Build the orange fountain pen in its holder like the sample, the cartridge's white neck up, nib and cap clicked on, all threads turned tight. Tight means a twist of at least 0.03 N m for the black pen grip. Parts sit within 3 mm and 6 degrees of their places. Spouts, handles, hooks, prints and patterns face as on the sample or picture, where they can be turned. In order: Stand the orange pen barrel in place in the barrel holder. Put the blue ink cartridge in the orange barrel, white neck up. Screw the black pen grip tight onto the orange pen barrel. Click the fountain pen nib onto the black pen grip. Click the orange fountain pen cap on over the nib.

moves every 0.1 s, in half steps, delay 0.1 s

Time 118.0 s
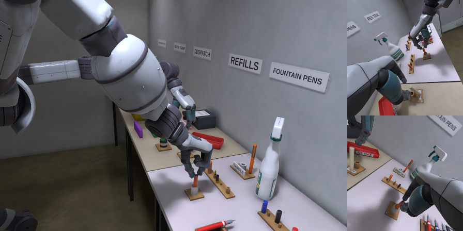C520 R527610411505600501594495534006t522539653i524577655m509555580e442470356 L517595478500600500425500567014t521466653i523418655m508446593e398547545

Rt500499500m500497506
Ri500498500m500498505
Ri500498500
hold
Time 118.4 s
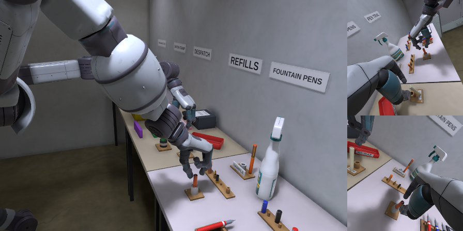C520 R527610411505600501594495534009t522537653i523580655m509552589e442470356 L517595478500600500425500567014t521466653i523418655m508446593e398547545

R504494502m500501502
R512484507
R525480516500496500500m500501502
R538486527500486500500m500501502
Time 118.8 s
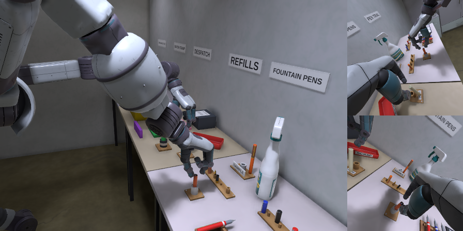C520 R529608412506600501594494534009t522537653i523579655m509553591e442468359 L517595477500600500425500567014t521466653i523418655m508446593e398547545

R550494531500478498500
R558500532502472498500
R558508532504470498500
R554516532504468498500
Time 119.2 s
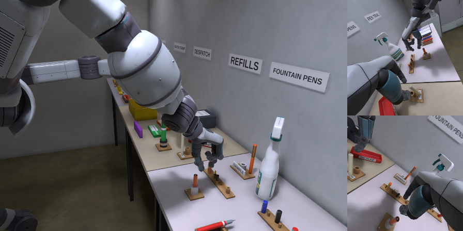C520 R540606419506600502586494550009t522537653i523579655m509554593e449474362 L517595478500600500425500567014t521466653i523418655m508446593e398547546

R548528527502468498500
R539542521502470498500
R527548516502478498500
R519542509502488498500
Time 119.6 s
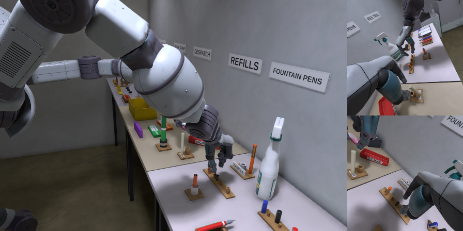C520 R549614424505600504573493568009t522537653i523579655m509554593e459486359 L517595478500600500425500567014t521466653i523418655m508446593e397547546

R512528505
hold
hold
hold
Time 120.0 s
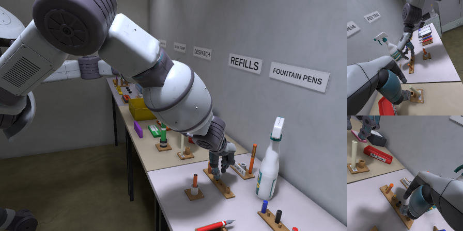C520 R552619425506600505570492571009t522537653i523579655m509554593e461490358 L517595478500600500425500567014t521466653i523418655m508446593e398547545

hold
hold
R496512506
R489520511
